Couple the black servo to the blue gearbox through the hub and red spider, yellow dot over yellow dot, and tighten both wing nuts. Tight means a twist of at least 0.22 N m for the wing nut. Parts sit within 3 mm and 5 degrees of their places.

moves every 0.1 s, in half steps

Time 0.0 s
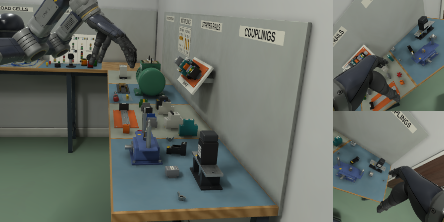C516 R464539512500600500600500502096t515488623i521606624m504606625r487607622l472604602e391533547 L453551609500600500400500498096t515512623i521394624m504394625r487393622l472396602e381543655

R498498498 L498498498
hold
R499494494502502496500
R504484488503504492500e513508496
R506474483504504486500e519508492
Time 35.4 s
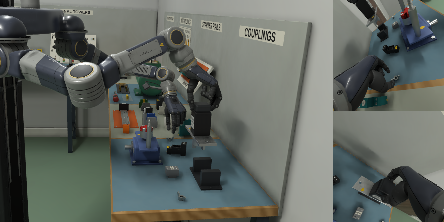C516 R532570528501600500599499516044t515516625i524575625m507576625r490542556l478541551e451548474 L513619607500600500456500590014t515474624i515433625m506456574r490460566l478461559e441567677

R427452551e500484498
R420460554e502482500
R418466556e505486507
R418468558e507484509
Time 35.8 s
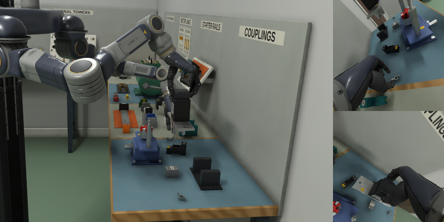C516 R515564541501600500599499516044t515516625i524575625m507576625r490542556l478541551e451545474 L513619607500600500456500590014t515474624i515433625m506456574r490460566l478461559e441567677

R420468558e510484515
R420470558500498502500e513478522
R420470556e517474526
R427480549
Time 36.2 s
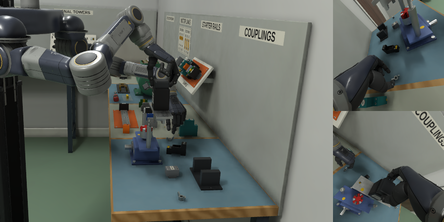C516 R499559553501600500599499517044t515516625i524575625m507576625r490542556l478541551e454541478 L513619607500600500456500590014t515474624i515433625m506456574r490460566l478461559e441567677

R438486542
R454494530
R467500520
R481502510
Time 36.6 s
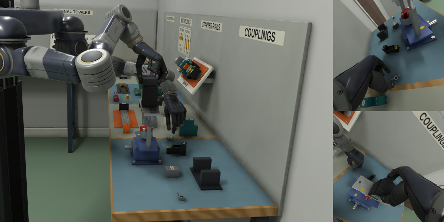C516 R490560560500600500599500517044t515516625i524575625m507576625r490542556l478541551e456540483 L513619607500600500456500590014t515474624i515433625m506456574r490460566l478461559e441567677

R490502503
hold
R496494499
hold
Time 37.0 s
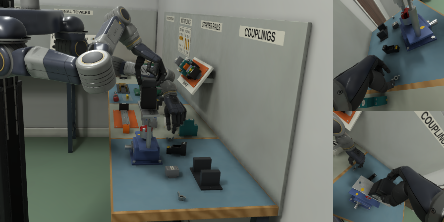C516 R489561560500600500599500517044t515516625i524575625m507576625r490542556l478541551e457541484 L513619607500600500456500590014t515474624i515433625m506456574r490460566l478461559e441567677

hold
hold
R496496498
R497500496
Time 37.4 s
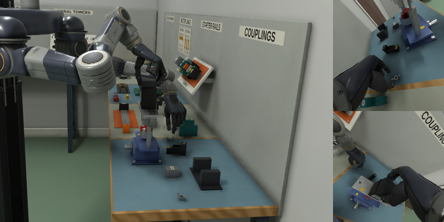C516 R489561560500600500599500517044t515516625i524575625m507576625r490542556l478541551e457541484 L513619607500600500456500590014t515474624i515433625m506456574r490460566l478461559e441567677

R497500496500502500500
R496500498
R494500499
R494502499
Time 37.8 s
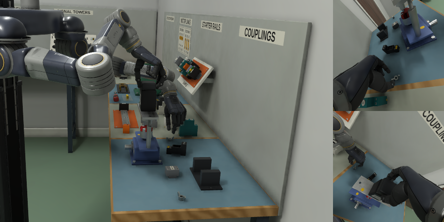C516 R489563560500600500599500516044t515516625i524575625m507576625r490542556l478541551e456542483 L513619607500600500456500590014t515474624i515433625m506456574r490460566l478461559e441567677

R496506498
R496510498500502500500e497508494 Le504500497
R496514498e497508494 Le502502496
R496514498e497506494
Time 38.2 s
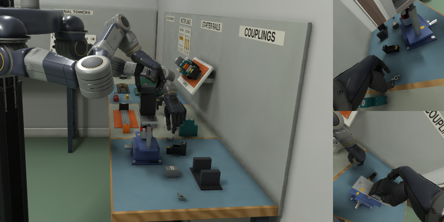C516 R489568560500600500599500515044t515516625i524575625m507576625r490542556l478541551e456544483 L513619607500600500456500590014t515474624i515433625m506456574r490460566l478461559e441568677

R496514499e497510492
R496510499e499512496
R496502499e499508494
Re500502498
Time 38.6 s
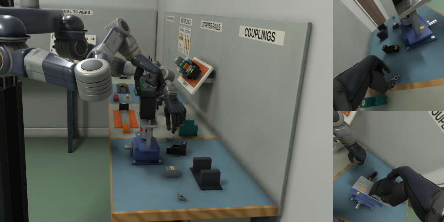C516 R489570560500600500599500515044t515516625i524575625m507576625r490542556l478541551e456546482 L513619607500600500456500590014t515474624i515433625m506456574r490460566l478461559e441567676

hold
Rt503530492r500501500
R498502498t502523495i499489498m499489497
Rt501508499i500496499m500496499r500500499
R496502498t500499500i500501500m500501500r500499500
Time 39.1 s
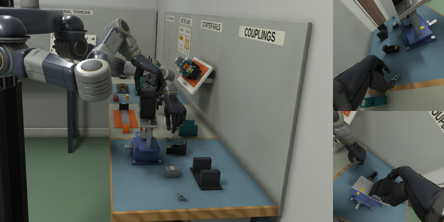C516 R489570560500600500599500515045t515516624i524576625m506576625r490543556l478541551e456546482 L513619607500600500456500590014t515474624i515433625m506456574r490460566l478461559e441568677

Rt500498500i500502500m500502500
Rt500497500i500503500m500503500
Rt500496500i500504500m500504500
Rt500495500i500505500m500505500r500499502l500500503
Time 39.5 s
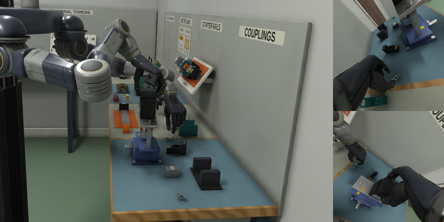C516 R489571560500600500599500515052t515512625i524579625m507579625r490542556l478541551e455547482 L513619607500600500456500590014t515474624i515433625m506456574r490460566l478461559e441568676

Rt500498500i500503500m500503500r500499506l500499503
R496494499r500499505l501498506
R498476500l500499504
R498458498t500501500r500500502l500500503
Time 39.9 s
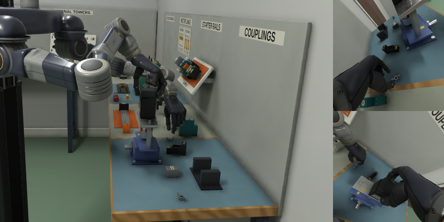C516 R489569560500600500599500515057t515510624i524582625m507582625r490541561l478540556e456546483 L513619607500600500456500590014t515474624i515433625m506456574r490460566l478461559e441568676

R496454498r500500502l500500502e503468504
R496458498r500500502
R498474498r500500502
Rr500500502l501500501
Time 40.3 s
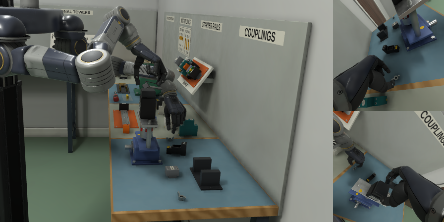C516 R489561560500600500599500515056t515511624i524582625m507582625r490541564l478540558e456540484 L513619607500600500456500590014t515474624i515433625m506456574r490460566l478461559e441567676

Rr500500502
hold
Rr500500501l500499501
Rt500498500i499504501m499495498
Rt500491501i496512501m498482489
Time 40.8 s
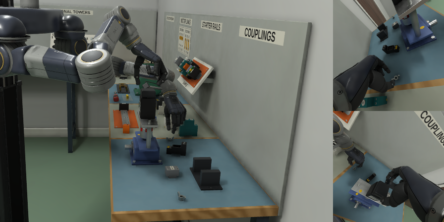C516 R489561560500600500599500515057t515510625i523585626m506579624r490540566l479539560e456540484 L513619607500600500456500590014t515474624i515433625m506456574r490460566l478461559e441567676

Rt501483500i495515501m499468472
Rt501481499i494518498m500468460
Rt500486498i494512497m503481462
hold
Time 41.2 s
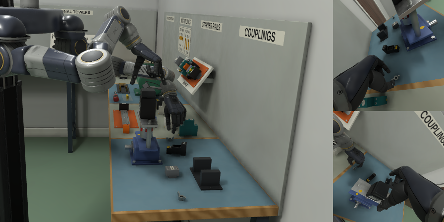C516 R489561560500600500599500515070t515490624i516604624m506544580r490541566l479539560e456540484 L513619607500600500456500590014t515474624i515433625m506456574r490460566l478461559e441567676

Rt500497499i498502499m500499491
Rm500499497
R499500496t500504501i500496501
R505512480502498498500t500513501i500488501m500500499
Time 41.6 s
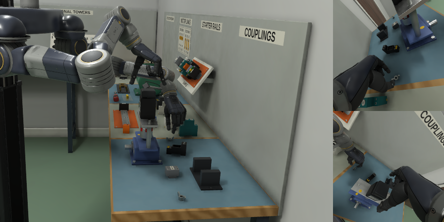C516 R489561559500600500599500515067t515490624i515600625m506543575r490541566l479539560e456540483 L513619607500600500456500590014t515474624i515433625m506456574r490460566l478461559e441567676

R513526459502496498500t500516501i500488501
R522540438500494500500t500513500i500492499
R528550425500492500500t500511500i500492499
R529556419500492500500t500513500i500490500e448546431
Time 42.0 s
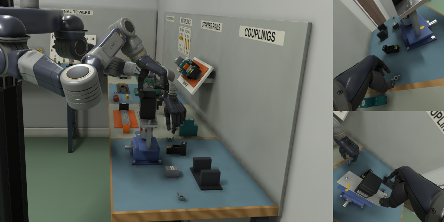C516 R495571546500600501598500520043t515508624i515587625m506544574r490541566l479539560e450549472 L513619607500600500456500590014t515474624i515433625m506456574r490460566l478461559e441567676

R529556419500492500500t500514500i500488500
R528554421500492500500t500511500i500488500
R530554421500492500500t500509500i500488500
R531554419500492498500t500508500i500490500
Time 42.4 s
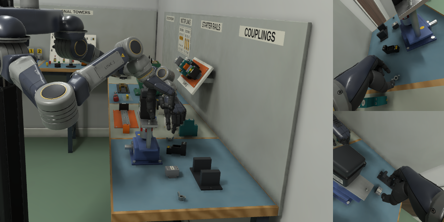C516 R502583528500600500596500526022t515521625i515572626m506544574r490541566l479539560e438559460 L513619607500600500456500590014t515474624i515433625m506456574r490460566l478461559e441568677

R531554419500492498500t500504499i500494499m500500499l500500499
R530554421500492500500t500501500i500497500m499500500l501500500e455530476
R530556421500490500500t500503499i500495499m499500500e458524481
R530556421500492498500t501513497i502486497m500500498r500500498l500501498e462526485
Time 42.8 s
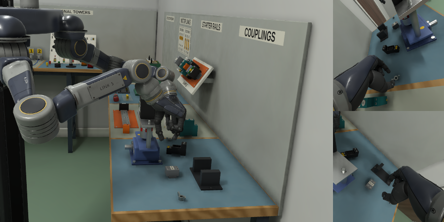C516 R509595511500600501594500533014t515526624i515566625m506544574r490541566l479539560e427566455 L513619607500600500456500590014t515474624i515433625m506456574r490460566l478461559e441568676

R528554421500492498500t500502500i500498500m501500500r500499500l500501500
R530554421500492500500t501509498i501491498m501500499r500500499l500500499
R530554421500492500500t499494502i498508502m500500502r500500501l500500501
R530554423498492500500i499506501r500500501
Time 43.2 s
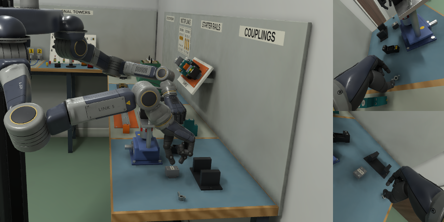C516 R515606496500600501593500538004t516532623i516559624m507543573r490540565l479539559e422572454 L513619607500600500456500590014t515474624i515433625m506456574r490460566l478461559e441568677

R527554429498492498500
R516552452
R505546476500498500500e499512508
R501526494e501504504
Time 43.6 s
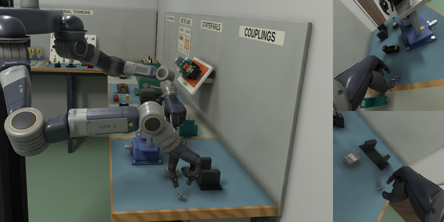C516 R520619485500600501591500541014t515526625i515567625m506544575r490540566l478539559e421575455 L513619607500600500456500590014t515474624i515433625m506456574r490460566l478461559e441568677

hold
R498500502
hold
hold
R498520502498500498500 L496518498500502500500
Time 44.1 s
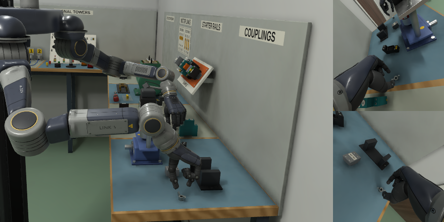C516 R520619485500600501591500541014t515526625i515567625m506544575r490540566l478539559e421575456 L513619607500600500456500590014t515474624i515433625m506456574r490460566l478461559e441568677

R498540502 L494540497e501516492
R498546502 L496546498498502500500e499518492
R498538502 L498538498
R498522500 L498520500
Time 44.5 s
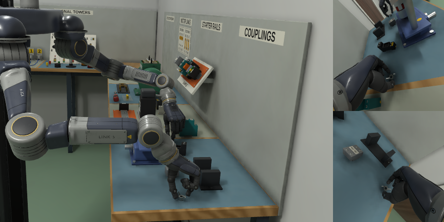C516 R520628485501600500591499541014t515526625i515567625m506544575r490540566l478539559e420579458 L513628607500600499457500590014t515474624i515433625m506456574r490460566l478461559e440571675

L498506500
hold
Rt500505500i500496500 L498500500t500496500i500504500
Rt500506500 Lt500495500
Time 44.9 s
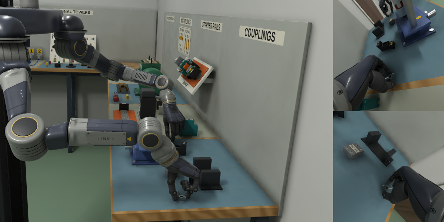C516 R520629485501600500591499541013t515527625i515566625m506544575r490540566l478539559e420580458 L512629607500600499457501590014t515474624i515434625m506456574r490460566l478461559e440572675

Ri500496500 Li500505500
Rt500506500i500495500 Lt500494500i501505500
Rt500506500 Lt500495500i501505500
Rt500506499i500495500 Lt500494500i501505500
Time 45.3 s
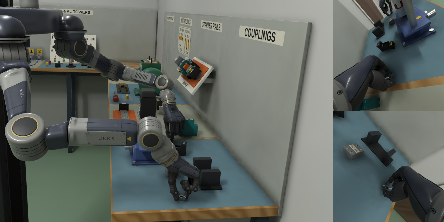C516 R519628485501600500591499541006t515532625i515561626m506544575r490540566l478539559e420579458 L512629607500600500457500590006t515469625i516440625m506457574r490460566l478461559e440572675

Rt500507499i500495500 Lt500494499i500505500
Rt501507498i501495498m500500499 Lt500496499i500502499
Rt501511496i502490496m500500497r500500497l500500498 Lt501490497i501507497m500500498r500500498l501500499
Rt502516494i503486494l501500497 Lt501485495i502512495m500500497r500500497l501500497
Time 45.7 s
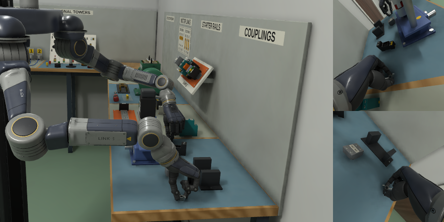C516 R520629485501600500591499541003t515533625i516559626m506544574r490540566l478539559e420580458 L512629607500600500457500590004t515468625i516441626m506457574r490460566l478461559e440572675

Rm500500497r500500497 Lt501484495i502514495m500500497
Ri502487495m500500497r500500497l501501497 Lm500500497r500500497
Rm500500497r500500497 Lm500500497r500500497l501499498
Rm500500497r500500497l500500498 Lm500500497l501499498
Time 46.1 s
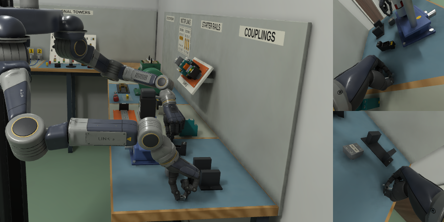C516 R520629485501600500591499541002t515534624i516559625m506544570r490540561l479540555e420580458 L512629607500600499457500590003t515467624i516442625m506456570r490460562l479461556e440572675

Rt502514496m500500497r500500497l500500498 Lm500500497r500500497l500499498
R498496502500498500500 L498496500
R495472511500494500500m500500497r500501497l500501498 L498472500m500500497r500499497l500500498
R487444525500490500500 L498440500500500500500
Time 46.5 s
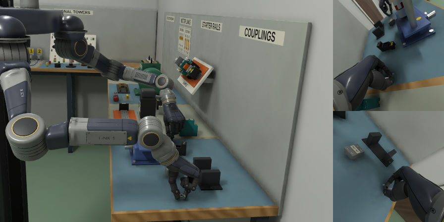C516 R519627486500600500590500543002t515534624i516559625m506544567r490540558l479540553e420579458 L512627607500600499457500590003t515467624i516442625m506456567r490460559l479460554e440571675

R474430545500480500500m500500497l500501498e504474486 L494410497500498500500m500500497l500499498e512456514
R466430564500472500500e508474487 L491396493500494500500m500500497r499499498e512444516
R460434574500468500500m500501498r499501499l500501499e511478493 L480394481500488500500e510444515
R460434578500466500500e516478498 L468400470500480500500e506444513
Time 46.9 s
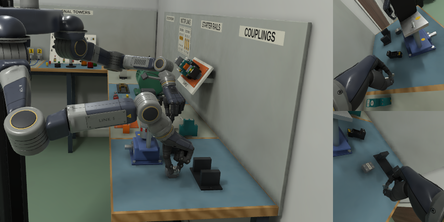C516 R514614497501600500582500557002t515534624i516559625m506544564r490541557l478541551e421574455 L511608605500600499454501589003t515467624i516442625m507456564r490459557l478459552e442560679

R462432578500466500500e522474499 L457414456500472500500m500499499r500498499l500499499
R462434576502466500500r500502499e528474504 L448428447500466500500
R460434576502466500500e530474506 L443444442500462502500
R460432576500466500500e535470511 L443458440498462502500
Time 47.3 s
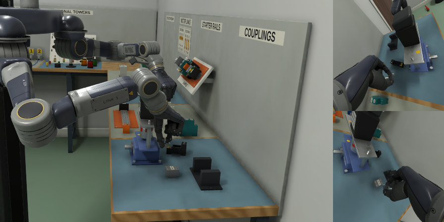C516 R505597516501600500563499578003t515534624i516559625m506545563r490543556l478542551e426568455 L500589594500600500433500575003t515467624i516442625m507455562r490457556l478458551e444548681

R460434576500466500500e540468515 L443464440498462500500
R462434576502466500500e542468519 L445466443498462500500
R462434576502466500500e545466524 L452472451500468502500
R463440572500468500500 L463480461500474502500
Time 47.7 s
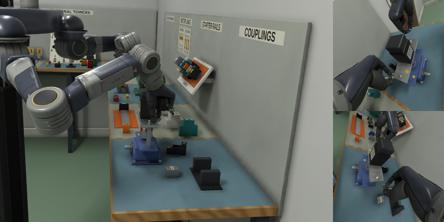C516 R497583532501600501540499591003t515534624i516559625m506545563r490543556l478542551e435561459 L489583582500600500416500555003t515467624i516442625m507455562r490457556l478458551e453538675

R471474555500478500500 L478488479500484500500
R482504532502486500500 L491496493
R490512515 L496498499
hold
